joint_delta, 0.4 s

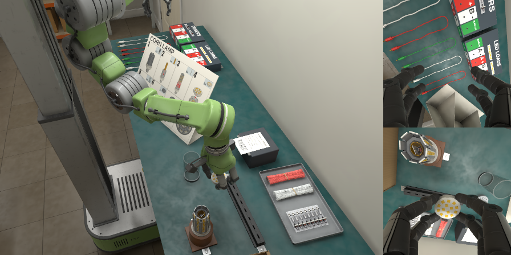R joints 57 -26 72 64 134 139 -33, 314 -501 965, 12 4 -99, -25 97 0, 25, tips 19 -20 146, 18 22 146, -18 21 146, -18 -20 146. L joints 44 -29 90 56 118 158 -132, 370 437 1039, 8 -7 -99, 92 -39 10, 80, tips 18 48 147, 18 -48 147, -18 -48 147, -18 48 147. Torso joints 794. Base. Camera 100 -925 1656, 21 66 -72, 95 -31 -1

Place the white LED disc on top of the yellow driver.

R582528501460504495428485t499516494i501477491m501476491r501522491 L500501499500500500500501t500500500i500499500m500499500r500501500 B500500500
